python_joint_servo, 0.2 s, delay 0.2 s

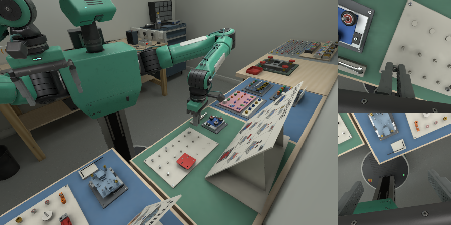R joints 125 46 -79 122 -49 106 -96, 363 -178 341, 0 0 -100, 0 -100 0, 110. L joints 118 63 -118 130 97 -79 88, 435 282 77, 1 -1 -100, 42 -91 1, 9. Torso joints 556. Camera 891 -115 556, -71 40 -58, 52 85 -5
right.servo_j([2.189, 0.810, -1.385, 2.121, -0.851, 1.846, -1.684])
right.gripper.move(0.110)
left.servo_j([2.055, 1.108, -2.065, 2.271, 1.693, -1.381, 1.536])
left.gripper.move(0.009)
torso.move(0.556)

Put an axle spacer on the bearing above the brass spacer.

right.servo_j([2.187, 0.810, -1.385, 2.120, -0.852, 1.846, -1.685])
left.servo_j([2.099, 1.375, -2.051, 2.260, 1.667, -1.532, 1.296])
left.gripper.move(0.000)
